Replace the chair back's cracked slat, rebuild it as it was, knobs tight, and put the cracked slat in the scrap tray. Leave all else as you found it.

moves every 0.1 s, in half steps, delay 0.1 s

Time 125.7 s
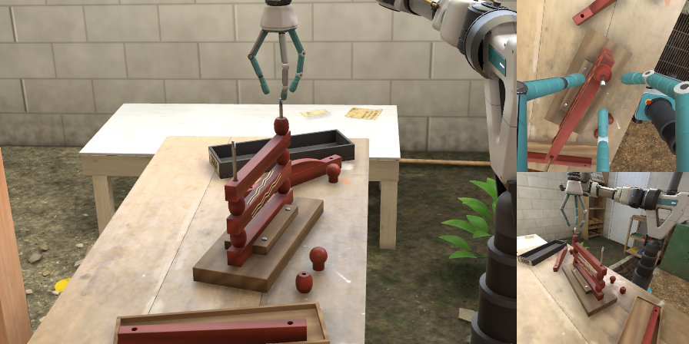C523 R508641709500600500594500465056t500466699i530517699m470517700e583592757

R501572498
R503574497e516516509
R503566497
R503552497
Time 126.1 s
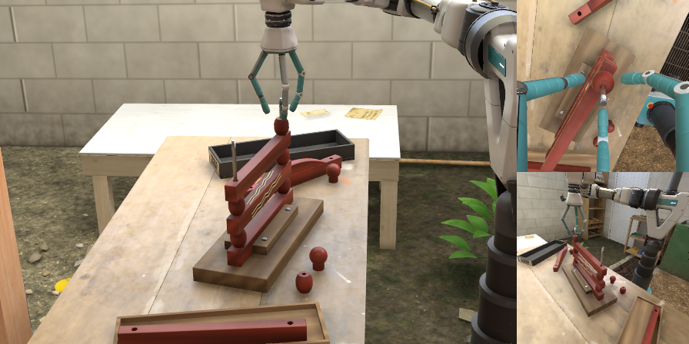C523 R508654709500600500594500465056t500466699i530517699m470517700e584595757

R503540497
R503524497
hold
hold
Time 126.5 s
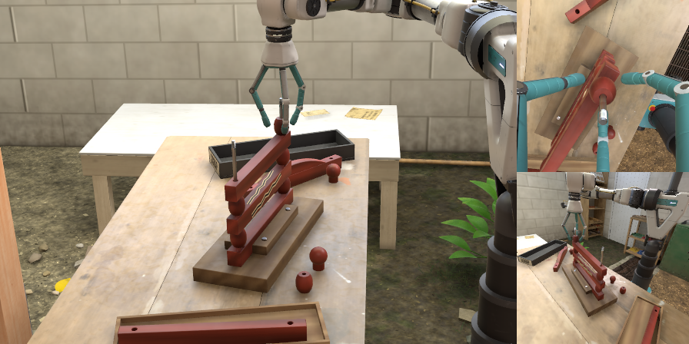C523 R508661709500600500594500465056t500466699i530517699m470517700e585596758

Rt500503500i498499500m503498500
Rt500508500i493496500m508495500
Rt500512500i490494500m511494500
Rt500512500i490494500m511494500
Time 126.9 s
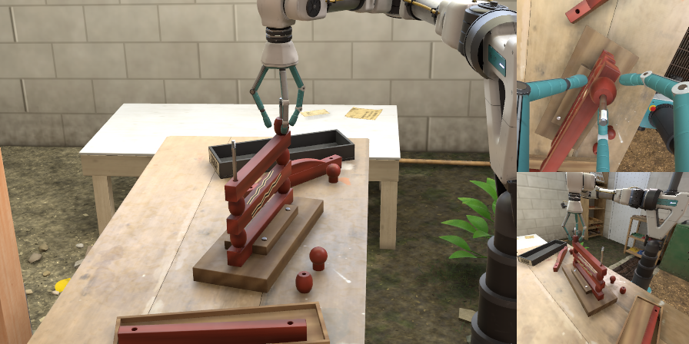C523 R508661709500600500594500465049t500470699i527516699m473515700e585597758

Rt500510500i490494500m509495500
Rt500509497i488493496m513492495
Rt500523490i470483486m530482485
Rt500537482i455474474m546473473
